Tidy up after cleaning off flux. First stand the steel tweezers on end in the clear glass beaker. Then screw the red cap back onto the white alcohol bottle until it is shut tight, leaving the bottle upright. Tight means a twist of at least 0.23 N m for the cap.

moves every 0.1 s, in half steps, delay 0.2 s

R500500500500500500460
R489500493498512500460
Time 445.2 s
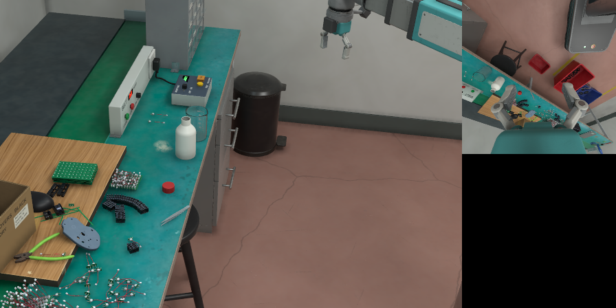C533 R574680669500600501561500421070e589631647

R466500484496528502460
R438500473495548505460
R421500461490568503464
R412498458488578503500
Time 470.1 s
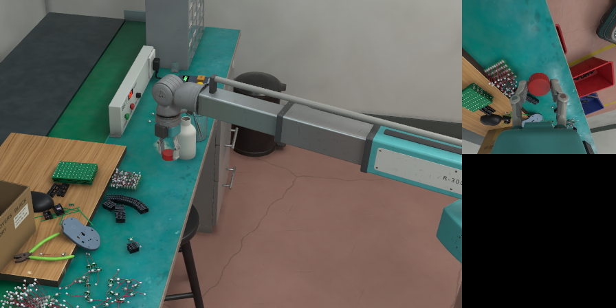C533 R464747645500600500585500447036e487699633

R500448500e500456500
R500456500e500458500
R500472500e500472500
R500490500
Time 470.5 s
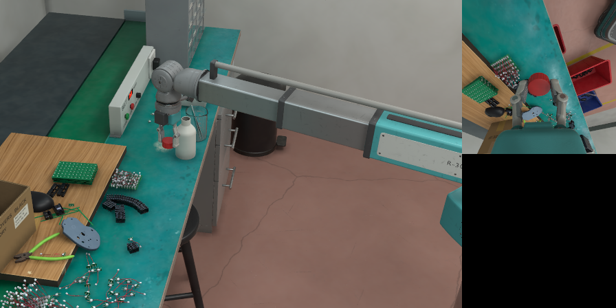C533 R464737645500600500585500447035e487689633

hold
hold
hold
R507498521502482502500
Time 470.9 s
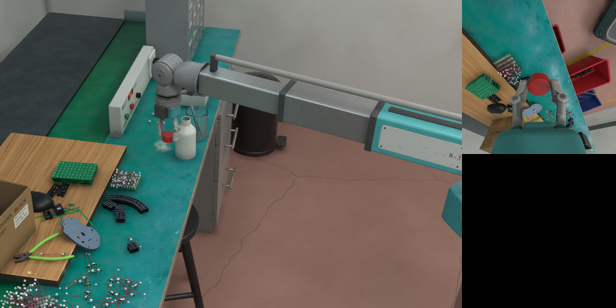C533 R464734645500600500585500447035e487685633

R513498545505462505500
R523498572507442507500
R527500589511426509500
R530498597513418509500
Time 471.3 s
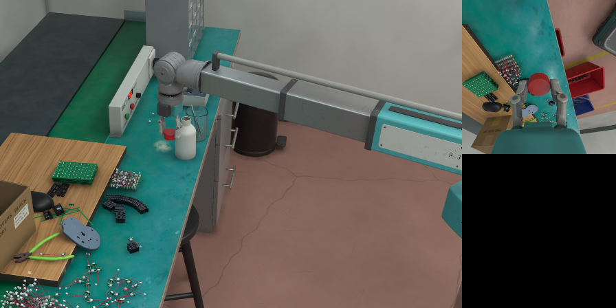C533 R466734649498600502592502460035e489685636

R528496601517416508500
R528496599519418506500
R527496595521420504500
R525496576516436502500
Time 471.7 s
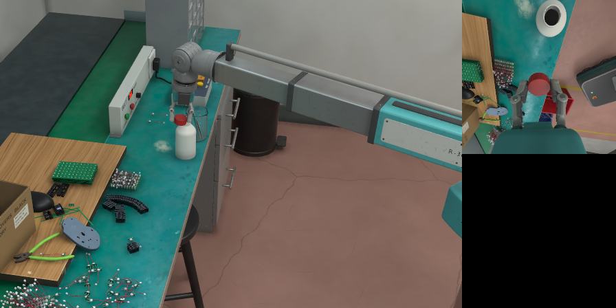C533 R472733670490599508598509518035e498685652

R514496553512454503500
R507498527508474501500
hold
R500500500
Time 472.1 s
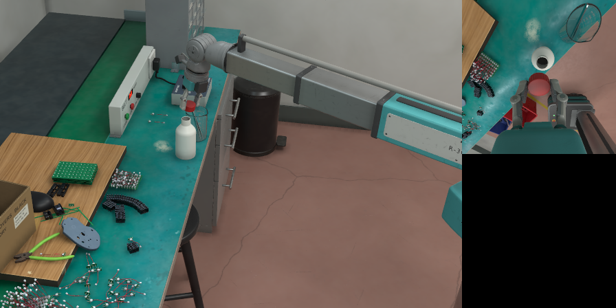C533 R477733687482598513578506563035e506685665

hold
R500502500
R500510500e500512500
R500526500e500526500
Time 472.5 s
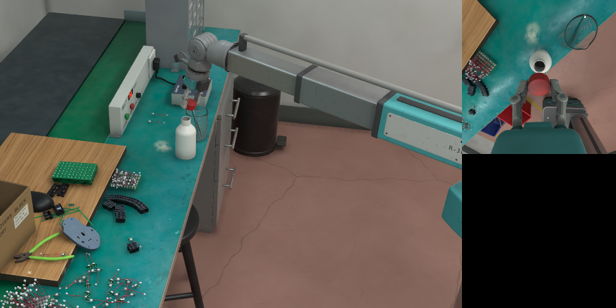C533 R477733688482597514575504566035e506685666

R500542500e500538500
R500548500e500544500
R500542500e500544500
R500530500e500532500
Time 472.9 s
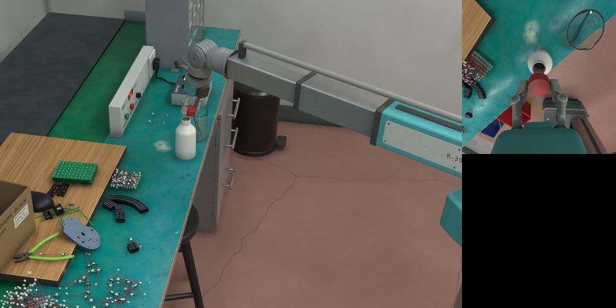C533 R477739688482597514575505566035e506690666

R500514500e500514500
hold
hold
R491498507
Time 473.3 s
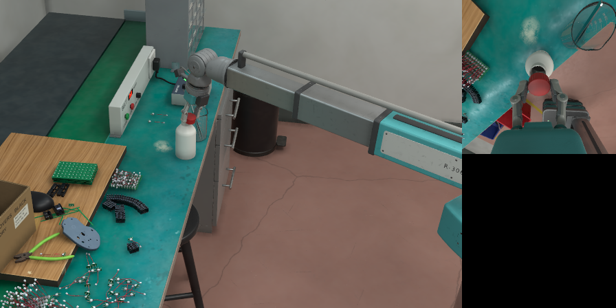C533 R477744688482597514575505566035e506697666

R484498516
R482500516
R487500510498500498500
R496502502495500493500
R500504502493500489500
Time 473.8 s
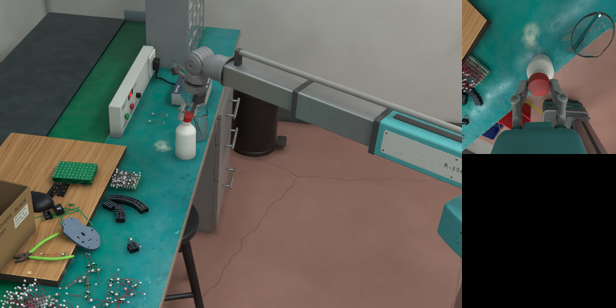C533 R475744691482597514575505566035e503697668

R498504502490500487500
R496504500488500487500
R498504498488500487500
R502502498490500487500
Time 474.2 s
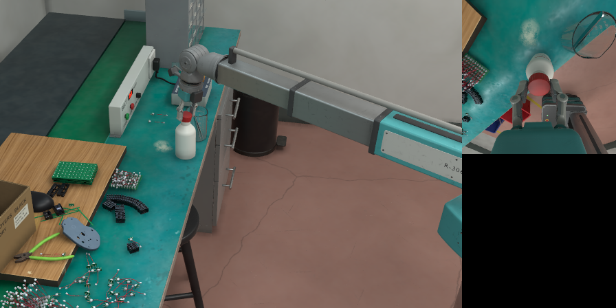C533 R474745692489599508575503566035e499697672

R502500500493500489500
R502498500495500493500
R500500500
hold
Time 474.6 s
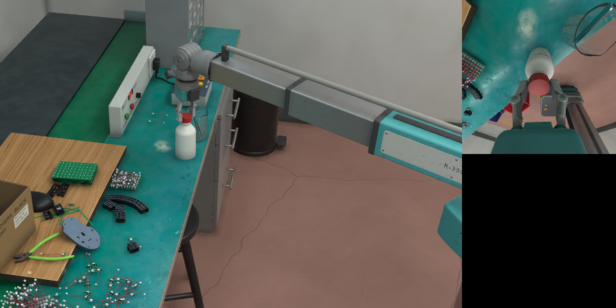C533 R474746691498600501576501566035e495697675

hold
hold
R500502500
R500508500
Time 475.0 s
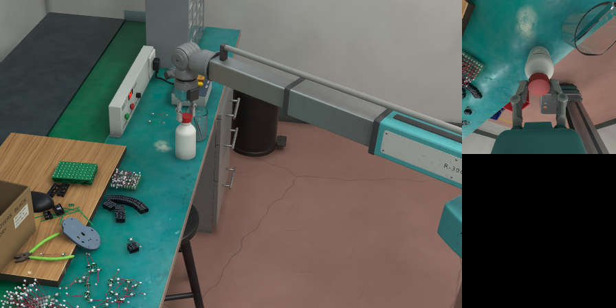C533 R474746691500600500576500565035e494697675

R500512500
hold
hold
hold
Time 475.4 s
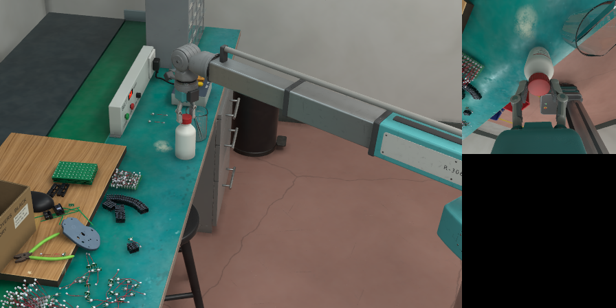C533 R474747691500600500576500565035e494698675

hold
R502504502500520498500
R502504502500546498500
R502504502500570498500
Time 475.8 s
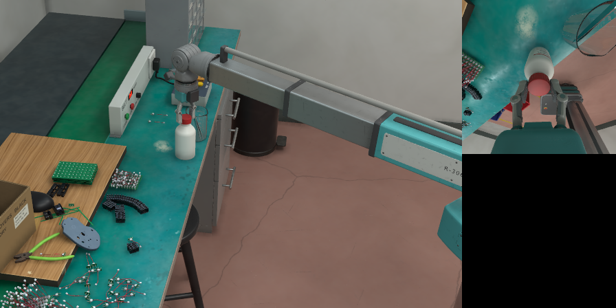C533 R474747691499600500576500565035e494698675

R502504502500588498500
R502504502500596498500
R502504502500596498500
R502502502500598498500
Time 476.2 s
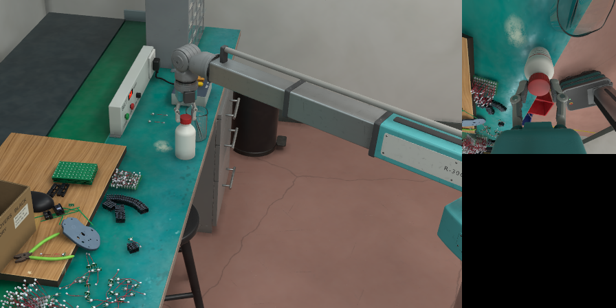C533 R474747691499600500597501523035e494698675

R502502502498598498500
R502502500498598498500
R502502500500598498500
R502502500500598498500
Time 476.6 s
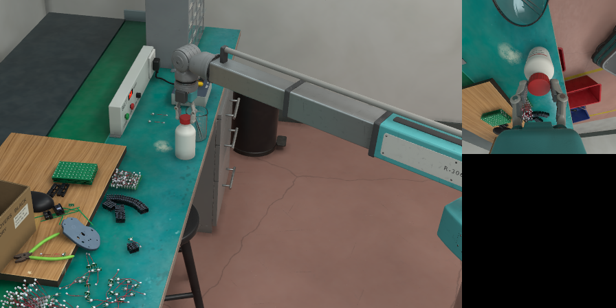C533 R474747691499600500588501452035e494698675

R502502500500598498500
R502502500498598498500
R502502500498596498500
R502502500498596498500
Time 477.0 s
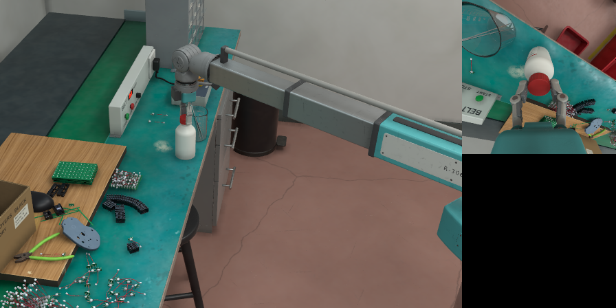C533 R474747691499600501534501406035e494699675

R502500500498594498500
R502500500498574498500
R502500498498550498500
R502500498498530498500
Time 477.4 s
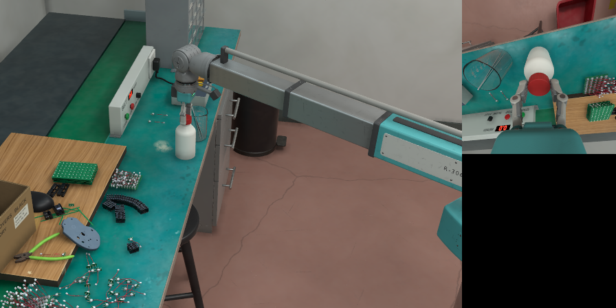C533 R474747691499600501464500407035e495699675

R500500500498518498500
R500500500
R500500500500504500510
hold
